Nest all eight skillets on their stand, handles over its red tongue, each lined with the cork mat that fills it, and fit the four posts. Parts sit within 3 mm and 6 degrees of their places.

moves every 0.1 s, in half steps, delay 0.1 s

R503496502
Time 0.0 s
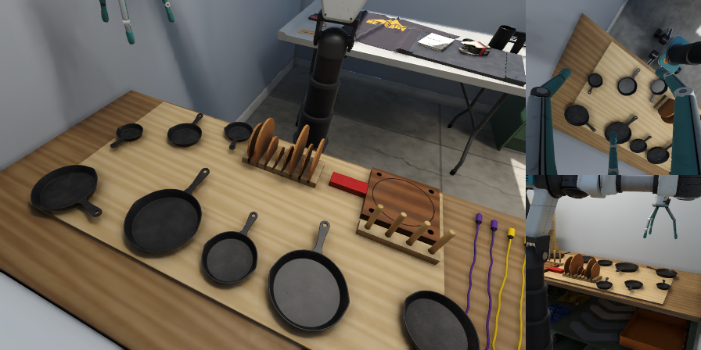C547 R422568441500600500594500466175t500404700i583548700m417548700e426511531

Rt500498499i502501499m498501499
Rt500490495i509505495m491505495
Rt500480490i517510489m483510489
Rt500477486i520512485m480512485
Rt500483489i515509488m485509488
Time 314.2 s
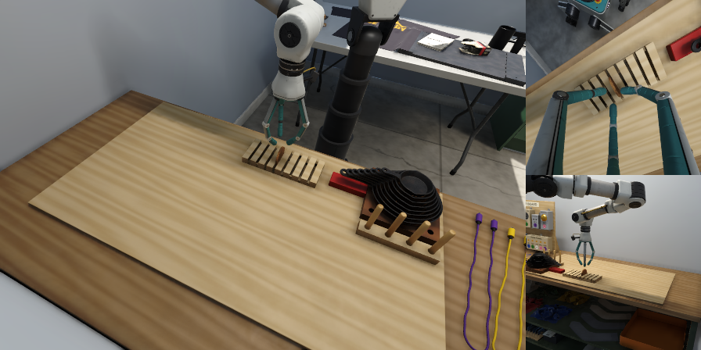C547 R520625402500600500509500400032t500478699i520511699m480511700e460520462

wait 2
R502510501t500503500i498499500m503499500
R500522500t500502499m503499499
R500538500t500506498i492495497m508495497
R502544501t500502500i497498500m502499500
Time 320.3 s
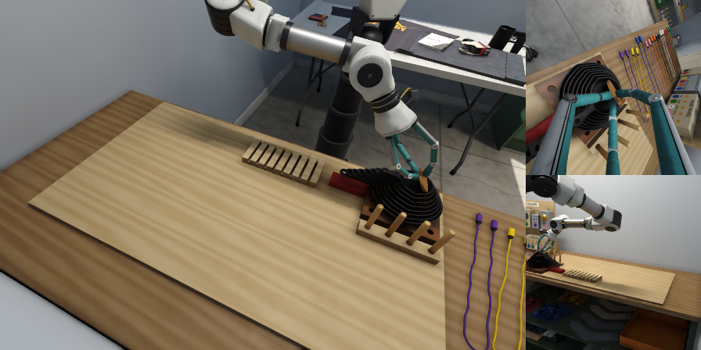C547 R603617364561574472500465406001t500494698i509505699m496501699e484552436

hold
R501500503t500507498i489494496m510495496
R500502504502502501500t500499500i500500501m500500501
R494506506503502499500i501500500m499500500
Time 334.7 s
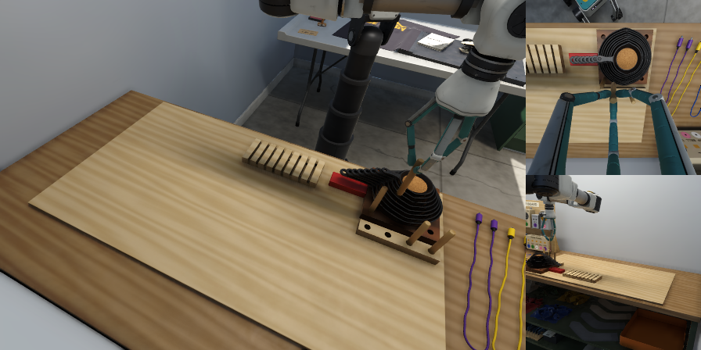C547 R589595359500600499558499419010t500489699i509506699m490506699e510532406

R525490633
R525512628
R524544614
R519574589
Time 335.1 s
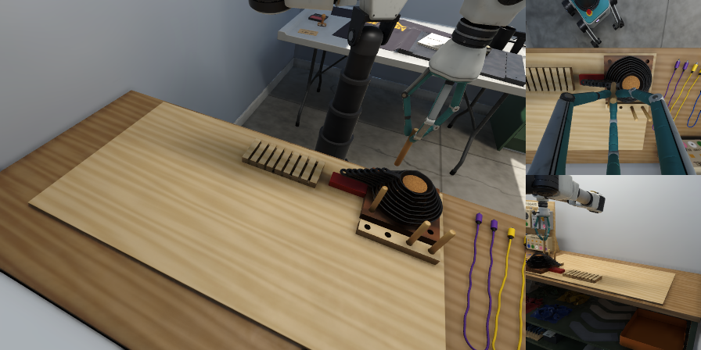C547 R593596380500600499558500419010t500489699i509506699m490506699e507533409

R513586560
R507580533
R503558515
hold
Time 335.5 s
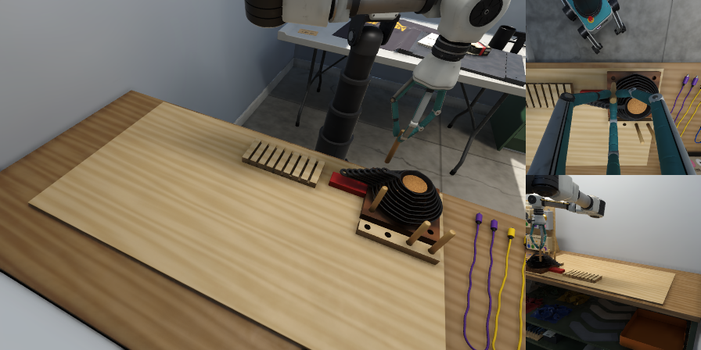C547 R594608387500600500558500419010t500489699i509506699m490506699e506540411

hold
hold
hold
hold
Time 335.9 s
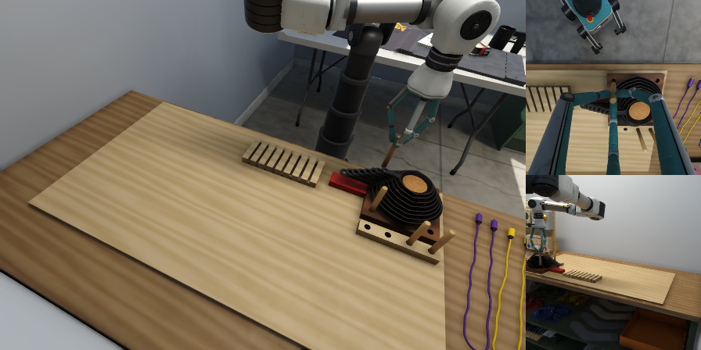C547 R594611387500600500558500419010t500489699i509506699m490506699e506541411

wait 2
R503512502
R503526502502500501500
R505538503503500502500
R503540502
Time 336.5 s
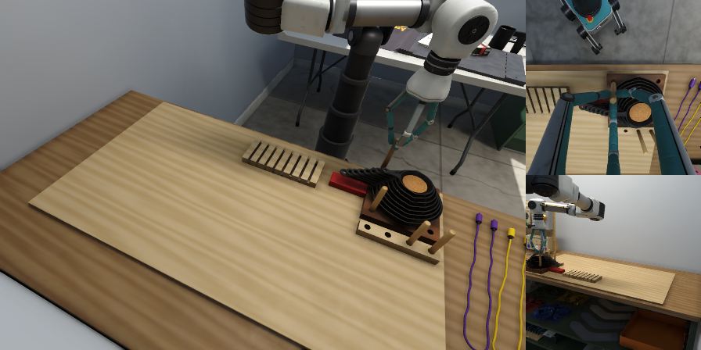C547 R595615387500600502558501419010t500489699i509506699m490506699e507543411

R503534502
R502528501
R503522504
R501522503
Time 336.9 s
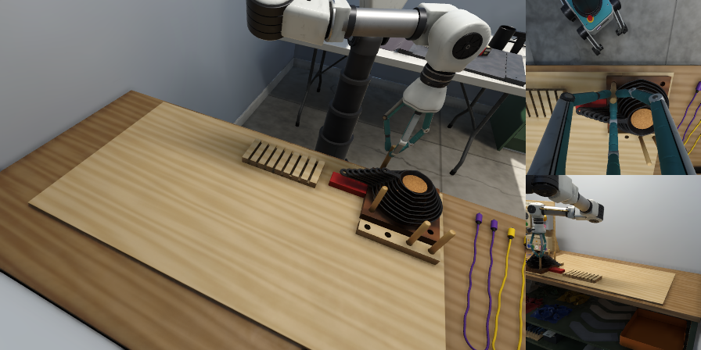C547 R595620387499600502558502419010t500489699i509506699m490506699e508545412

R501520503e496502503
R501520503
hold
R502506501
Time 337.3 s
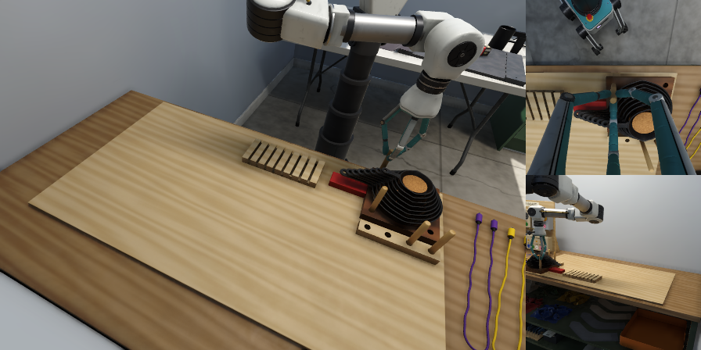C547 R595624387499600502558502419010t500489699i509506699m490506699e508546412

hold
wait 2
R503496504t500503499i496497499m504497499
Rt500500501i500500501m500500501
R501494503t500499500i501500500m499500500
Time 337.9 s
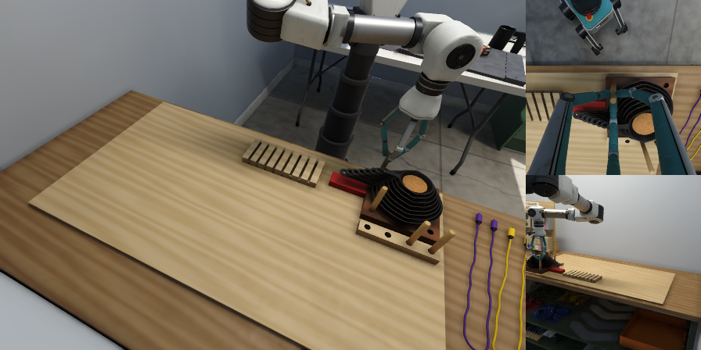C547 R595623387499600502558502419012t500488700i510506700m489506700e508546412

R501492503t500499499i501501499m499501499
R502484501t500498499i502501499m498501499
R502474501t500497500i502501500m498501500
R503462502t500492500i507504500m493504500
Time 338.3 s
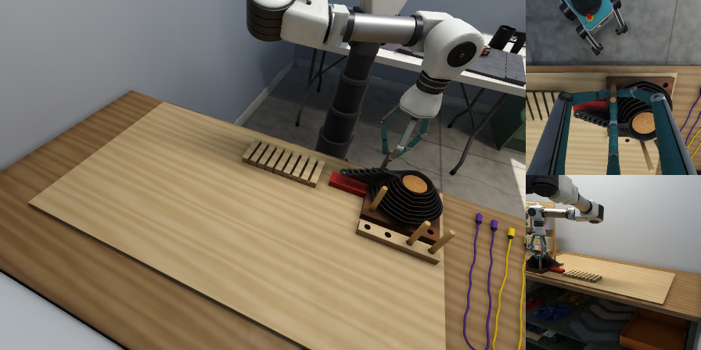C547 R595622387500600502558502419016t500485699i512507699m488507699e508545412

R502452501t500492500i507504500m493504500
R502452488
R502458467
R503466429
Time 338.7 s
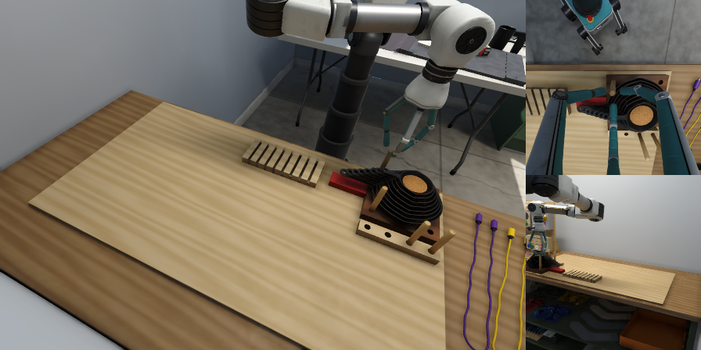C547 R595614384500600502558502419032t500477699i519511699m481511699e508542411

R505474395
R506482370
R505486359497500501500e550480471
R505492354e558480470
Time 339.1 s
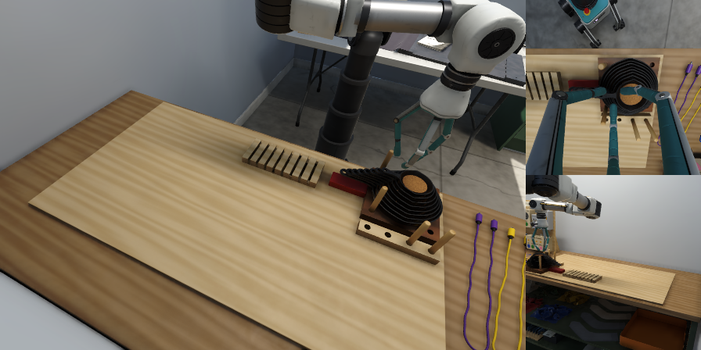C547 R595612366499600502558502419032t500477699i519511699m481511699e514539406

R505494354496500500500e565480470
R506500357
R505502363
R503510387
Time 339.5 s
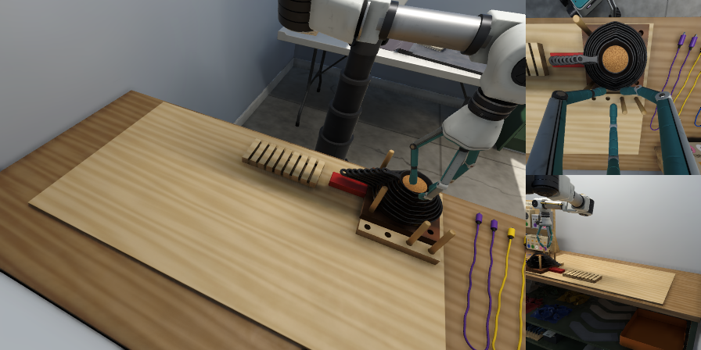C547 R596612342500600502558502419032t500477699i519511699m481511699e527536401

R502516419496500500500
R500514454
R500508479
hold
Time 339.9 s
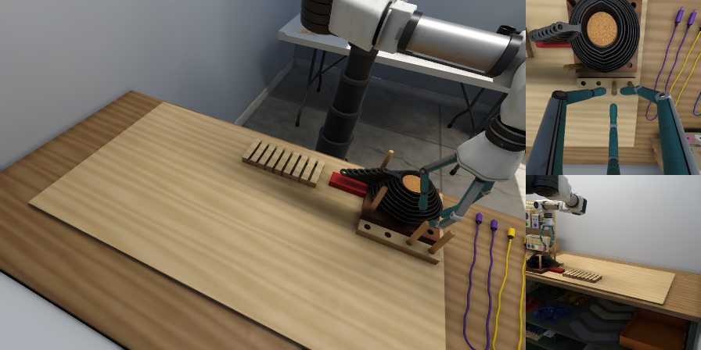C547 R596614331500600500558501419032t500477699i519511699m481511699e534536399

hold
hold
R503498504
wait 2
R503510504t500504500i497498500m503498500
R503522504
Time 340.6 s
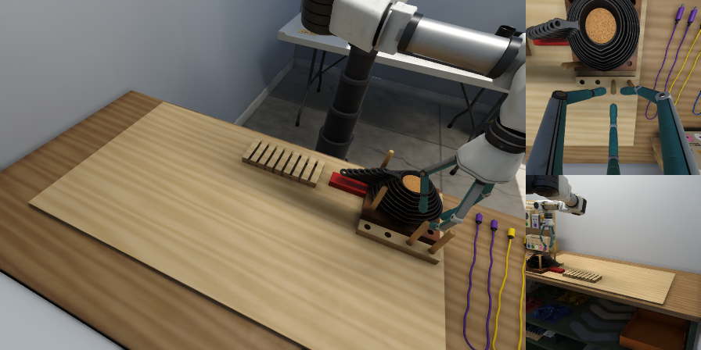C547 R596614331500600500558500419032t500478699i519511699m481511699e534537399

R503536504t500500501i499499500m501499500
R501542503t500504499i494496498m506496498
R501542503t500501500i499500500m501499500
R501536503t500503499i497499499m503498499
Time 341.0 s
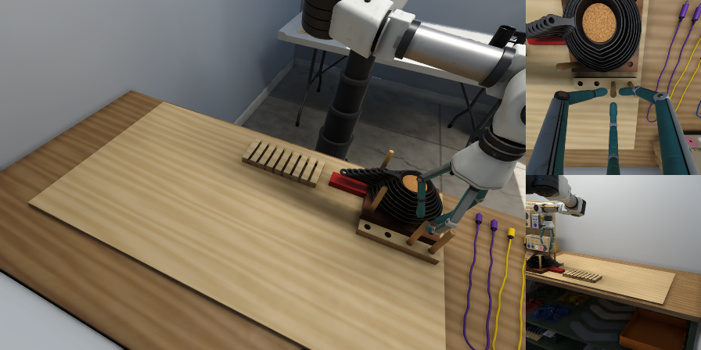C547 R596620331500600500558500419020t500482699i514508698m486508698e535540400

Rt500499501i502502502m498502502
R503508504i502501501m498501501
hold
hold
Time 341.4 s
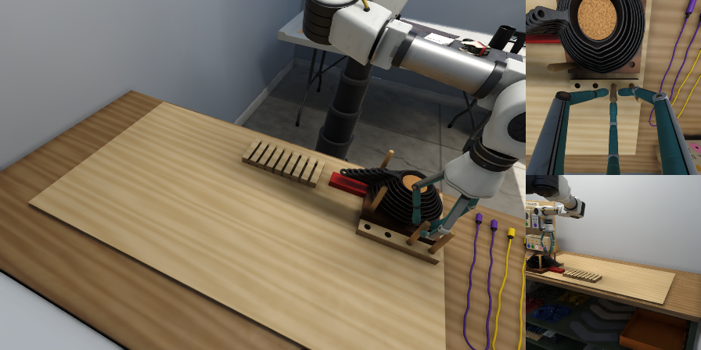C547 R596624331500600500558500419024t500482700i516509699m484509699e536541400

R501498503
hold
Rt500505500i496497500m504498500
hold
Rt500506500i496498500m504498500
Rt500505500i496498500m504498500
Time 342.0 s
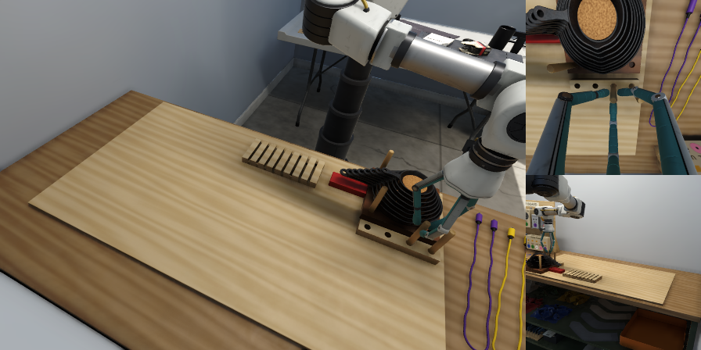C547 R596624331500600500558500419015t500486700i512507699m487507699e536541400

Rt500502500i498499500m502499500
Rt500505498i493496498m507496498
Rt500507497i491495496m509495496
Rt500508497i490494496m510494496
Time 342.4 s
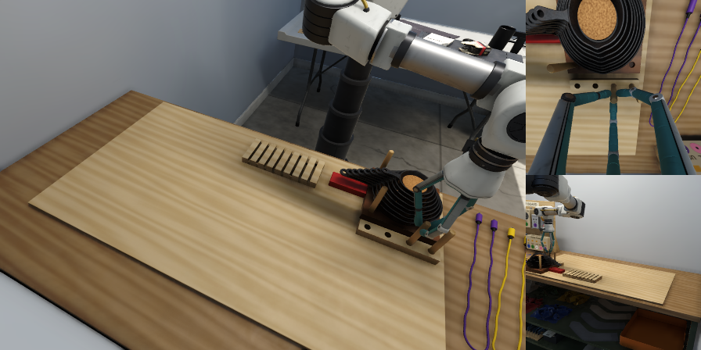C547 R596624331500600500558500419010t500490699i510506700m489506700e536541400

R501488503t500507498
R501472503m509495497
R503446504e492472493
R504420505e489460491
